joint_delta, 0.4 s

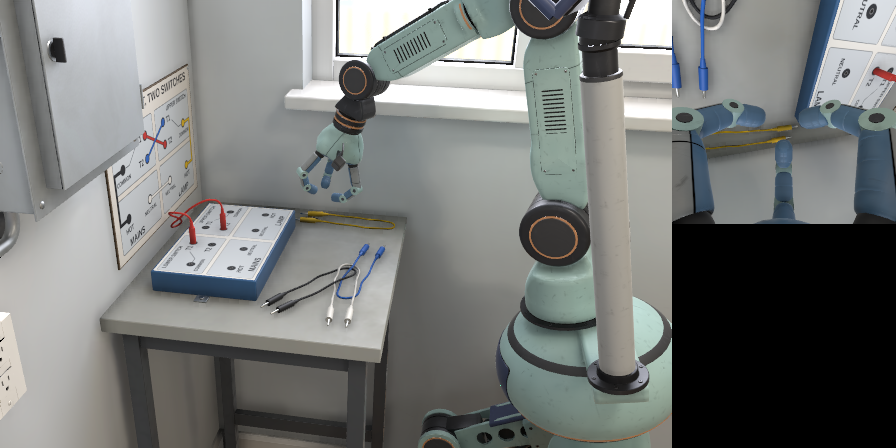R joints 18 -8 119 9 38 0, 407 -112 926, 32 -6 -95, 87 -38 31, 34, tips 0 -28 133, 21 12 133, -21 12 132. Torso joints 108. Base. Camera 167 1156 1465, 15 -89 -43, -99 -17 1

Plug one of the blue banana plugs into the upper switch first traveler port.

R506588435434733420489t500504498i492495497m508495497
